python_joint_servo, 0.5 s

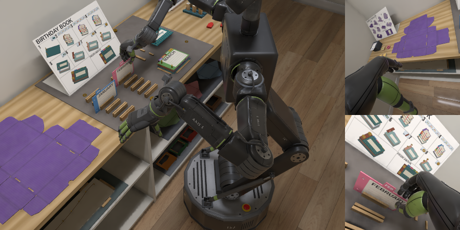R joints 103 43 -118 109 -131 80 -69, 532 -244 906, 9 -6 -99, 82 -56 11, 15, tips 15 32 124, 21 62 125, 3 62 125, -12 62 122, -28 65 109. L joints 90 88 -60 119 85 -84 31, 402 391 1098, 0 -1 -100, -100 0 0, 96, tips 15 12 123, 21 -106 124, 4 -106 125, -13 -107 122, -28 -104 102. Torso joints 395. Base. Camera 274 1145 1990, 2 -69 -73, -100 -2 -2
right.servo_j([1.790, 0.750, -2.068, 1.908, -2.288, 1.388, -1.213])
right.gripper.move(0.015)
right.move_thumb(0.015, 0.032, 0.124)
right.move_index(0.021, 0.062, 0.125)
right.move_middle(0.003, 0.062, 0.125)
right.move_ring(-0.012, 0.062, 0.122)
right.move_little(-0.028, 0.065, 0.109)
left.servo_j([1.565, 1.539, -1.053, 2.072, 1.490, -1.460, 0.538])
left.gripper.move(0.096)
left.move_thumb(0.015, 0.012, 0.123)
left.move_index(0.021, -0.106, 0.124)
left.move_middle(0.004, -0.106, 0.125)
left.move_ring(-0.013, -0.107, 0.122)
left.move_little(-0.028, -0.104, 0.102)
torso.move(0.395)
base.move(0.000, 0.000, 0.000)

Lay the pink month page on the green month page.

right.servo_j([1.787, 0.743, -2.090, 1.903, -2.299, 1.371, -1.196])
right.gripper.move(0.016)
right.move_ring(-0.012, 0.063, 0.122)
left.servo_j([1.563, 1.541, -1.054, 2.074, 1.489, -1.458, 0.538])
